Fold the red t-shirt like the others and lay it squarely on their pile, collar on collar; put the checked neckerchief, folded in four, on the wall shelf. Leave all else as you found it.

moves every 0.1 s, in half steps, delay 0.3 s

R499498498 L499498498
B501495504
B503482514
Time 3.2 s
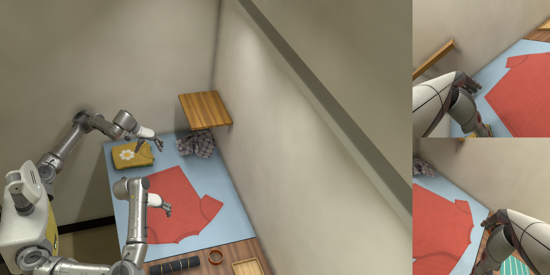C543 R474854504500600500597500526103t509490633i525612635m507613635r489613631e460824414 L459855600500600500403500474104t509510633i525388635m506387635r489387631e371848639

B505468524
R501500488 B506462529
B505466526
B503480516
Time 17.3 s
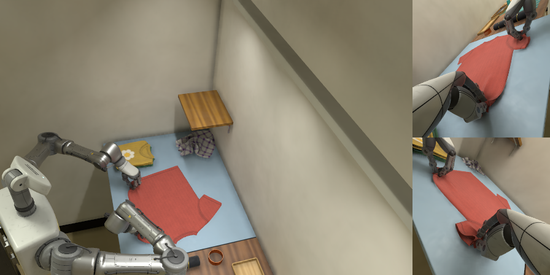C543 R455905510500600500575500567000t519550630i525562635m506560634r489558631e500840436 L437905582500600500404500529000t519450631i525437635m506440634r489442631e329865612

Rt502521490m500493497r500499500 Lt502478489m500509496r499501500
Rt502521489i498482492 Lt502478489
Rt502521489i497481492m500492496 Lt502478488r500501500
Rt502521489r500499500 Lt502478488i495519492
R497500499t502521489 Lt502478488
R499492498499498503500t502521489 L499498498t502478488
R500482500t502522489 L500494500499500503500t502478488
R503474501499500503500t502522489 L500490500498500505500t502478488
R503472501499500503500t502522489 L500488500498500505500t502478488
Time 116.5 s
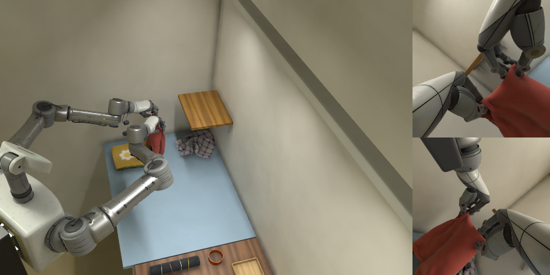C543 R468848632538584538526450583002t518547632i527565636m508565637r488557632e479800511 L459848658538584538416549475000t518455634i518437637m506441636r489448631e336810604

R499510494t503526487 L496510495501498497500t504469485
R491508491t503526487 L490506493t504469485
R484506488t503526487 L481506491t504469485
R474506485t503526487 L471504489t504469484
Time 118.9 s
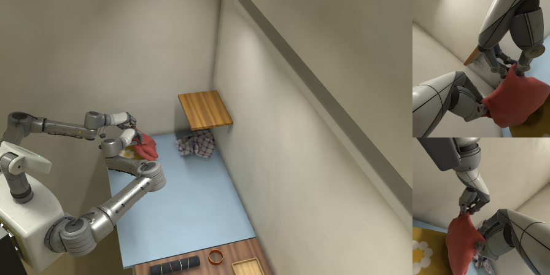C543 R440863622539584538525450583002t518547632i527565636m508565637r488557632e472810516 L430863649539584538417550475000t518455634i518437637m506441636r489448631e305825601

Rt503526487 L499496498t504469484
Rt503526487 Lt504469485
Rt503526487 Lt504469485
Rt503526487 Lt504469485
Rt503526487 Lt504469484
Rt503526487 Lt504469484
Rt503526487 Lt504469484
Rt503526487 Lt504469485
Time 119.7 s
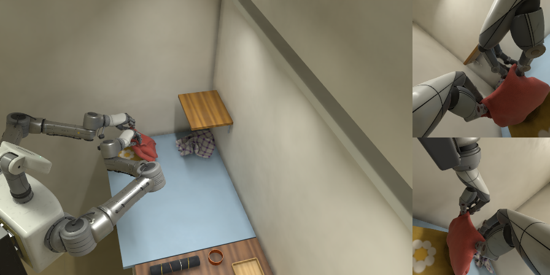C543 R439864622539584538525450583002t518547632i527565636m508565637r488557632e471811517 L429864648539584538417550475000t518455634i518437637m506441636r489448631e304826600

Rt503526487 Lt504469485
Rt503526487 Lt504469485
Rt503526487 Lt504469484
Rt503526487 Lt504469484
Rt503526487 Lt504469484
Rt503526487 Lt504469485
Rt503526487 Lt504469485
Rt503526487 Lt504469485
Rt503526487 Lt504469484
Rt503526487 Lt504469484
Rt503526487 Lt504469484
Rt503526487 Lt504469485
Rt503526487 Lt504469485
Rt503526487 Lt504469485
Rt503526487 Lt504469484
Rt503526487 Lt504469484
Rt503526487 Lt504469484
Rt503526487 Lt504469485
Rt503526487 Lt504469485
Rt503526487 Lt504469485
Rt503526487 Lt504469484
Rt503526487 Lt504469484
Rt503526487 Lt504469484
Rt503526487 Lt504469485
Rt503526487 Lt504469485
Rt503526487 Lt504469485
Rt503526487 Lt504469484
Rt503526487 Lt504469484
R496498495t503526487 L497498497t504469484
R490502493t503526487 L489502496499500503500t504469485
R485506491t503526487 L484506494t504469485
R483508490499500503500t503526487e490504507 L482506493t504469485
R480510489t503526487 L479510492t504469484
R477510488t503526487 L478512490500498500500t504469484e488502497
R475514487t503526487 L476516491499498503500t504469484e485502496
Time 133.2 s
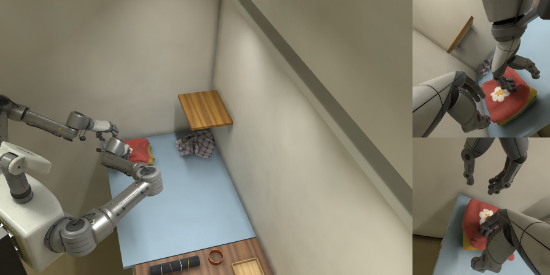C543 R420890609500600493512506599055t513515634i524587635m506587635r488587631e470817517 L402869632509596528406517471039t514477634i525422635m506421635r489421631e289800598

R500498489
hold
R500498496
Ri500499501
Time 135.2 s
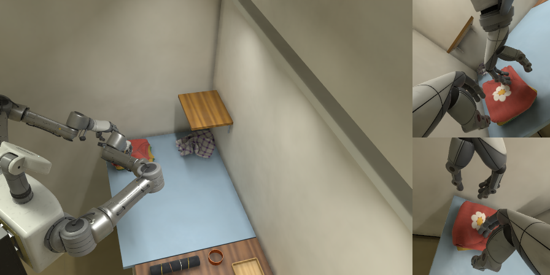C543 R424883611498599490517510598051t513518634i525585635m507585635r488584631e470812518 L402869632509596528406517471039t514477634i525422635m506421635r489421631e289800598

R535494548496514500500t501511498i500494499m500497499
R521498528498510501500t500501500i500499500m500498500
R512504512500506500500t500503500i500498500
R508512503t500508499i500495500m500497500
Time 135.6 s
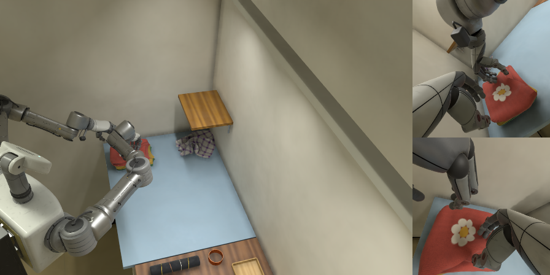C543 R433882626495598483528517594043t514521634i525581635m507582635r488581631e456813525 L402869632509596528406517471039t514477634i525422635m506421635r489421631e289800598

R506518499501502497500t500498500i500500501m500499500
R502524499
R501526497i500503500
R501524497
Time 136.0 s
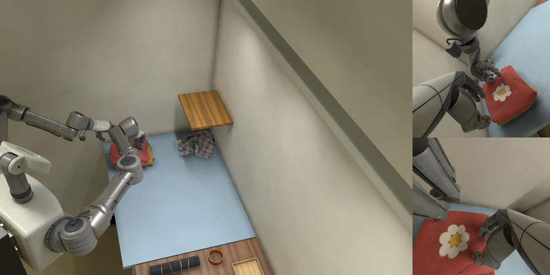C543 R436883630493598482533520592034t515528634i525577635m507579635r488580631e448815528 L402869632509596528406517471039t514477634i525422635m506421635r489421631e290800598

R500520496
R502510495e479504507
R505502496e481496506
R506498499e473498508
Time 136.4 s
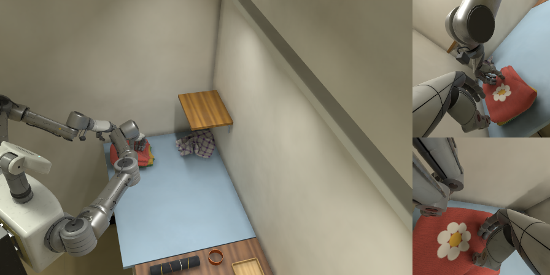C543 R437889631494598482534519592038t514524634i525578635m507579635r488580631e444819529 L402869632509596528406517471039t514477634i525422635m506421635r489421631e289800598

R504498500t500499501e468502508
R506496499i500501501
R507496501
R506498499
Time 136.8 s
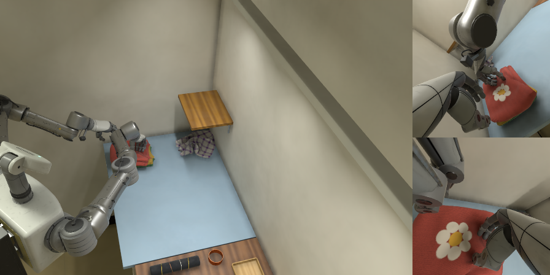C543 R438891632494598482534519592039t514523634i525578635m507579635r488580631e440818530 L402869632509596528406517471039t514477634i525422635m506421635r489421631e290800598

R505498498
hold
R500498491e475502503
Ri500500499e487498501
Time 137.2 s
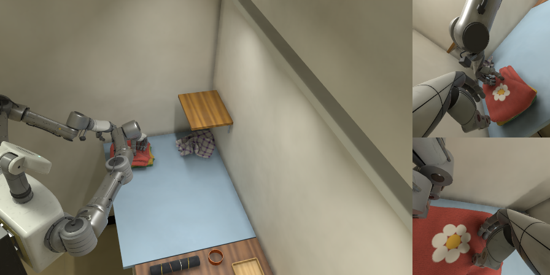C543 R439891634494598482533519592040t514522635i525579636m507579635r488580631e435819531 L402869632509596528406517471039t514477634i525422635m506421635r489421631e290800598

R501494488
Rt500501499
R501496488i500501500
Re492506501
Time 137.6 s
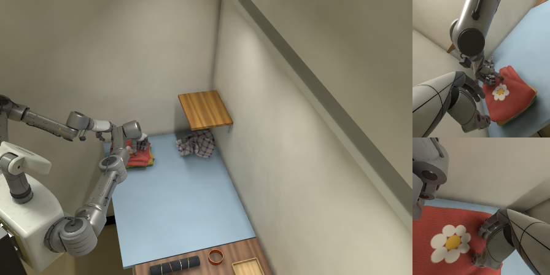C543 R439891634494598482533519592040t514522635i525578635m507579635r488580631e429820532 L402869632509596528406517471039t514477634i525422635m506421635r489421631e290800598

hold
hold
Rt500503500r500498500
Rt500507499i500497500m500499500r500495500
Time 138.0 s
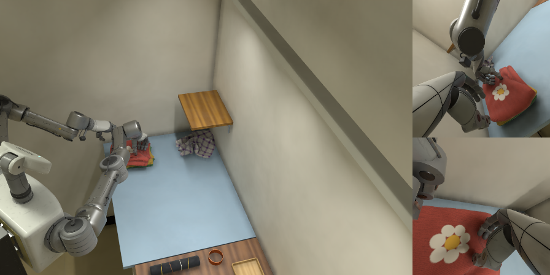C543 R440891634494598482533519592039t514523634i525578635m507579635r488580631e429820532 L402869632509596528406517471039t514477634i525422635m506421635r489421631e290800598

Rt500508499m500498500
Rt500505499i500497500r500496500
Rt500502500m500498500r500497500
Rt499499500r500497500
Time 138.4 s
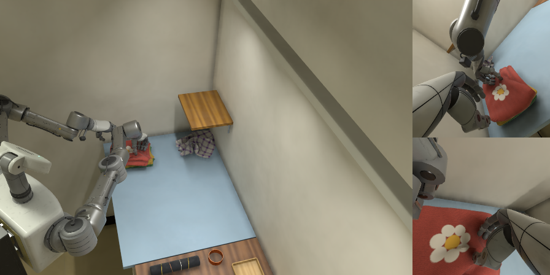C543 R440891634494598482534519592035t515527633i525577635m507578635r488577631e429820532 L402869632509596528406517471039t514477634i525422635m506421635r489421631e290800598

Rt499498501
Rr500498500
R498490490e516494497
R497480488m500499500e540480497
R498470486e549470498
R500466485
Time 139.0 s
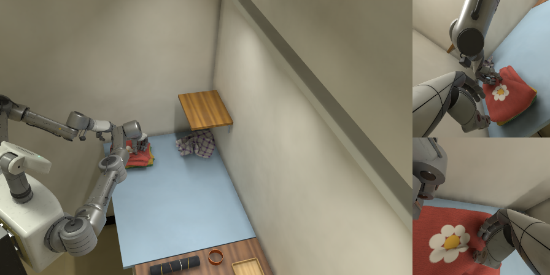C543 R440891634494598482534519592031t515528634i525575635m507576635r488571631e430819531 L402869632509596528406517471039t514477634i525422635m506421635r489421631e290800598

R499468487t499495500i500504500m500503500r500508500
R499474487t500498500i500501500m500501500r500505500
R501482487503498501500t500497500i500502500m500502500r500505500
R505490482506496499500t500501500i500501500r500501500
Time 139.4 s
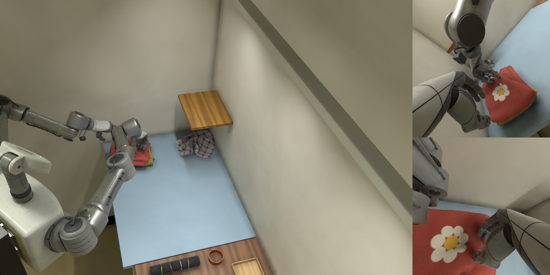C543 R439885633495598482534519592031t515527634i525575635m507575635r488571631e440812530 L402869632509596528406517471039t514477634i525422635m506421635r489421631e290800598

R511496475508496499500
R515498469508494499500t500506499i500498500m500499500r500498500
R518498461506494499500t500501500i500499500r500499500
R522498455506494499500m500500501r500498500e560476473
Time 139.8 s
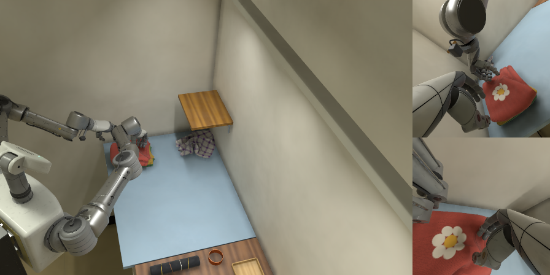C543 R440883631496599485532516593036t514525634i525578635m507578635r488577631e451807527 L402869632509596528406517471039t514477634i525422635m506421635r489421631e290800598

R526498451508494499500t500506499i500497500m500498500r500498500
R530498445508496499500t500500501i500500501m500499500r500499500
R533500441506496499500t500501501i500497501m500496500r500498500
R533500441506494499500t500502500i500498500m500498500r500497500
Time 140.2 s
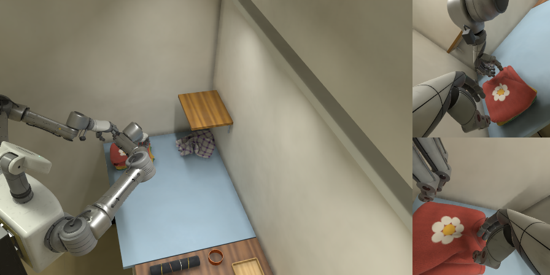C543 R444883625498599490529511595033t515527634i525577635m507577635r488576631e461803523 L402869632509596528406517471039t514477634i525422635m506421635r489421631e289800598

R534500443506494499500t501512497i499493498m500496499
R534500443504496500500t500501500i500497500m500498500
R532500449504498500500t499500500i500499500m500499500e543496459
R527500453504498498500t500502500i500498500m500499500
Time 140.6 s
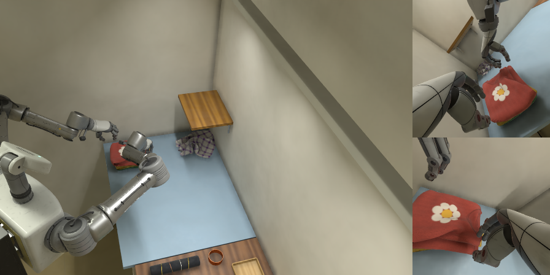C543 R450883614500600496525504597028t515529635i525574636m507574635r488573631e476800513 L402869632509596528406517471039t514477634i525422635m506421635r489421631e289800598

R518500468502498499500t500499500i501500500m500501500
R510500483t500497500m500499500
Rt499496501
hold
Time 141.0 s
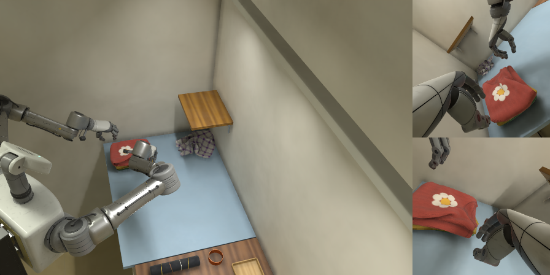C543 R457883604501600500523500597022t516533634i524571635m507572635r488572631e487799503 L402869632509596528406517471039t514477634i525422635m506421635r489421631e289800598

Ri499500500
hold
R498500496500498500500
R497504497500494500500
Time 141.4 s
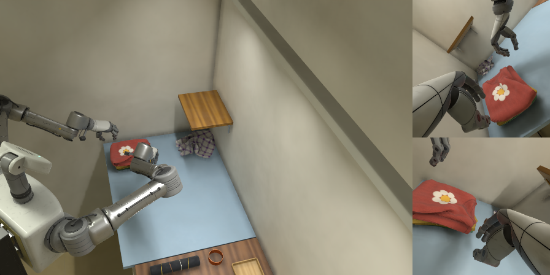C543 R458883602501600500523500597024t515531634i525571635m507571635r488572631e488799502 L402869632509596528406517471039t514477634i525422635m506421635r489421631e289800598

R493510499500492500500
R490514498500488500500
R488518497500486500500
R488520497501484502500
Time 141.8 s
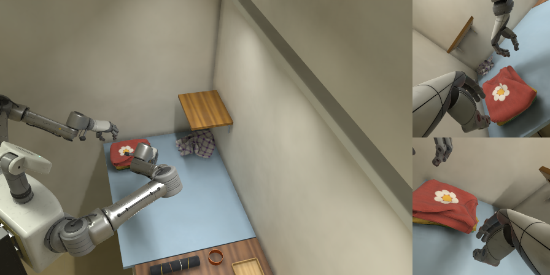C543 R457884602501600500519500598024t515531634i524571635m507571635r488572631e488800502 L402869632509596528406517471039t514477634i525422635m506421635r489421631e289800598

R487520495501484502500
R487520495500484500500
R486520498500484500500
R486518498500484500500
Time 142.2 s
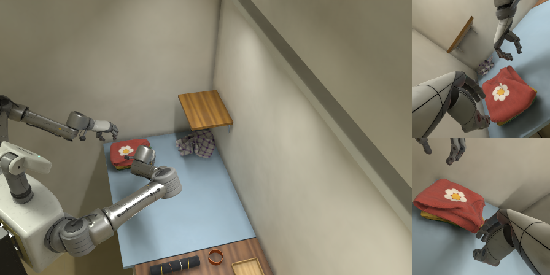C543 R455889602500600500508500600024t515531634i524571635m507571635r488572631e488802502 L402869632509596528406517471039t514477634i525422635m506421635r489421631e289800598

R488518497500484500500
R489516496500486500500
R492512497501490502500
R496504500
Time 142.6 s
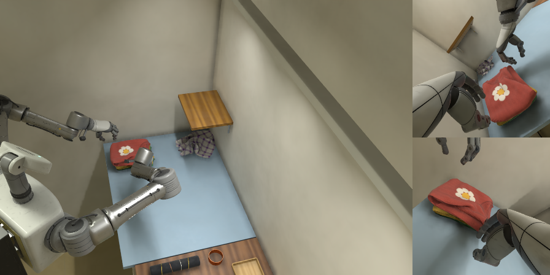C543 R452893602501600499496501600024t515531634i524571635m507571635r488572631e487804503 L402869632509596528406517471039t514477634i525422635m506421635r489421631e289800598

R499500503
R499496507
R500496509
R498496510e485496515
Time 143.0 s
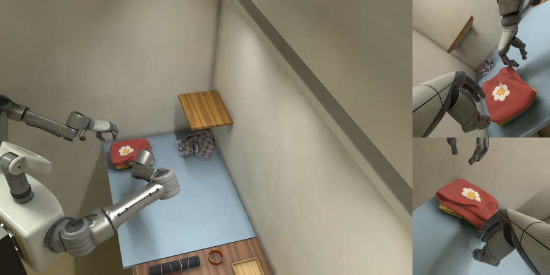C543 R451895602500600499491501600024t515531634i524571635m507571635r488572631e486805504 L402869632509596528406517471039t514477634i525422635m506421635r489421631e289800598

R498498510e483494516
R498498510
R500498509
R500496509
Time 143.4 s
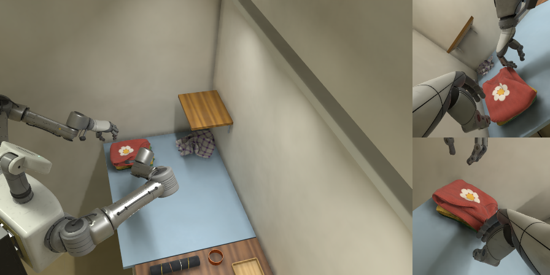C543 R450895605500600499491501600024t515531634i524571635m507571635r488572631e485805506 L402869632509596528406517471039t514477634i525422635m506421635r489421631e289800598

R500496509
R497498508
hold
R500498496
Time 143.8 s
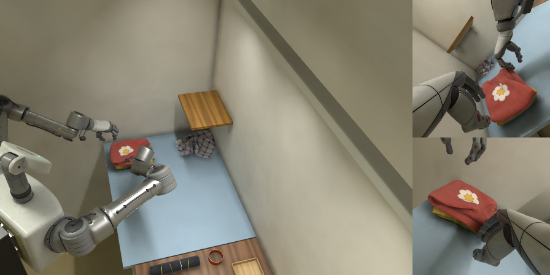C543 R450895608500600499491501600023t515531634i524571635m507571635r488572631e482804508 L402869632509596528406517471039t514477634i525422635m506421635r489421631e289800598

R502496490
R504496485
R505496482
R504494480
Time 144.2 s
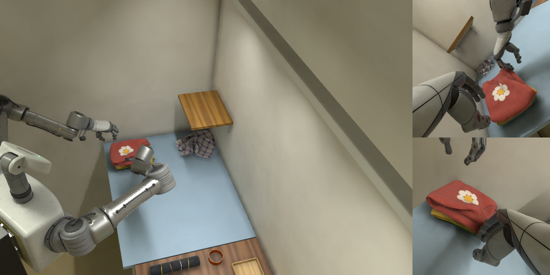C543 R450895608500600499491500600023t515531634i524571635m507571635r488572631e481804509 L402869632509596528406517471039t514477634i525422635m506421635r489421631e289800598

R504490479500502500500
R508486479500510500500
R512480482500518500500
R514472483500520500500
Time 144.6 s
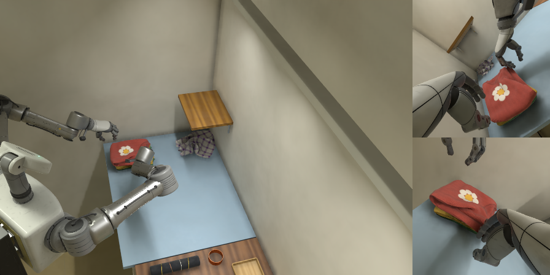C543 R451894605500600500491500600023t515531634i524571635m507571635r488572631e484804507 L402869632509596528406517471039t514477634i525422635m506421635r489421631e289800598

R519464483500520500500
R521460484500518500500
R521458488500516500500
R519462489499514498500e502468495
